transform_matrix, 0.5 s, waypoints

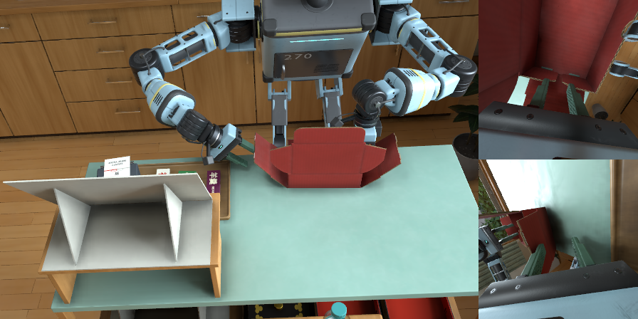R 506 -231 64, 5 76 -65, -3 -64 -76, 52. L 527 96 76, 5 0 -100, -100 6 -5, 36. Base. Camera 1599 -212 1184, -70 -3 -72, 1 100 -6
right matrix: 0.998 -0.027 0.048 0.506 -0.054 -0.645 0.762 -0.231 0.010 -0.764 -0.645 0.064; gripper: 0.052
left matrix: -0.059 -0.997 0.053 0.527 -0.998 0.059 -0.003 0.096 0.000 -0.053 -0.999 0.076; gripper: 0.036
base: 0.000 0.000 0.000

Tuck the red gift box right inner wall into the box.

right matrix: 0.999 -0.026 0.048 0.512 -0.053 -0.645 0.762 -0.141 0.011 -0.764 -0.645 0.086
left matrix: -0.060 -0.997 0.049 0.526 -0.998 0.060 0.001 0.096 -0.004 -0.049 -0.999 0.067; gripper: 0.033
